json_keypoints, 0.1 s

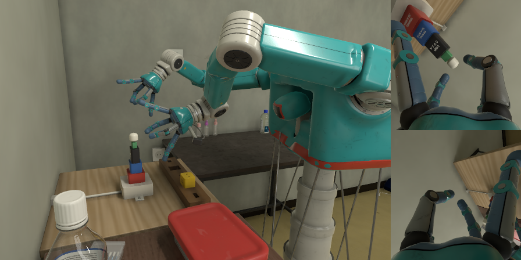R 631 -201 237, 66 29 -69, -51 85 -13, 12, tips 0 -13 123, 92 0 112, 0 13 123, -94 0 111. L 555 55 181, 90 27 -35, -29 96 0, 40, tips 0 26 123, 92 0 112, 0 -27 123, -93 0 111. Base. Camera 495 811 383, -9 -96 -25, -100 9 1
{"right": {"points": [551.8, -236.3, 319.2, 639.7, -215.0, 238.8, 623.2, -187.5, 234.5], "thumb": [0.0, -12.9, 123.3], "index": [92.1, 0.0, 112.1], "middle": [0.0, 12.8, 122.9], "ring": [-93.8, 0.0, 110.8]}, "left": {"points": [447.0, 22.5, 222.9, 546.1, 83.6, 181.1, 563.2, 26.3, 180.8], "thumb": [0.0, 26.4, 123.1], "index": [91.8, 0.0, 112.4], "middle": [0.0, -26.8, 122.8], "ring": [-93.1, 0.0, 111.3]}, "base": [0.0, 0.0, 0.000]}

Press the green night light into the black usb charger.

{"right": {"points": [552.0, -236.0, 319.2, 639.9, -214.7, 238.7, 623.3, -187.1, 234.4], "thumb": [0.0, -13.0, 123.3], "index": [96.0, 0.0, 108.2], "middle": [0.0, 12.3, 123.0], "ring": [-96.4, 0.0, 108.2]}, "left": {"points": [429.8, 47.4, 233.4, 528.7, 108.7, 191.5, 546.0, 51.5, 191.2], "thumb": [0.0, 25.8, 123.1], "index": [96.0, 0.0, 108.2], "middle": [0.0, -26.1, 122.7], "ring": [-96.2, 0.0, 108.3]}, "base": [-0.1, 0.0, 0.000]}
